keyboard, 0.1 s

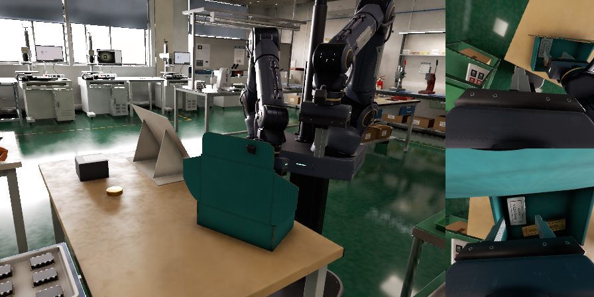R 123 373 815, -9 98 -15, -85 0 53, 65. L 248 215 748, -1 100 0, -84 -1 54, 0. Base. Camera 1290, 1 28 96, 100 -4 0

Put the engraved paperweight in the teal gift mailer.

R> a16 r4 w16
